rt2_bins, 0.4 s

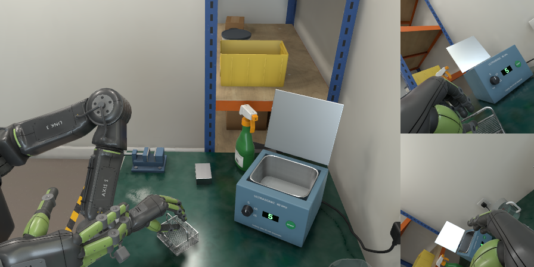R 399 -107 395, 23 97 -2, 97 -23 -7, 96, tips 15 -12 123, 21 106 124, 4 106 125, -13 107 122, -28 104 102. L 503 181 66, 64 33 -69, -53 -46 -71, 12, tips 15 -33 124, 21 -61 125, 4 -60 125, -12 -60 122, -28 -61 109. Camera 586 -531 792, -3 84 -54, 100 3 0

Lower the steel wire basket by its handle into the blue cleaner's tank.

0 128 128 128 128 128 128 0 128 128 128 128 128 128 128 128 128 128 128 128 128 128 128 128 128 131 128 128 128 254 128 125 128 128 132 128 128 133 128 128 134 128 128 133 128
